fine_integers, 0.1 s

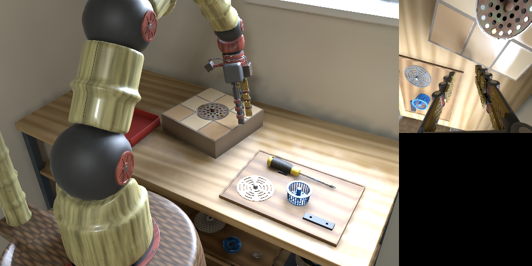R 701 103 124, -4 -22 -98, 95 31 -10, 43. Base. Camera -290 -450 849, 66 48 -57, 57 -82 -3
70150,10312,12445,17664,24594,-3033,4347,0,0,0

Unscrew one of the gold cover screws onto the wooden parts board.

70915,12832,12447,22515,20537,-1780,4350,3,3,1
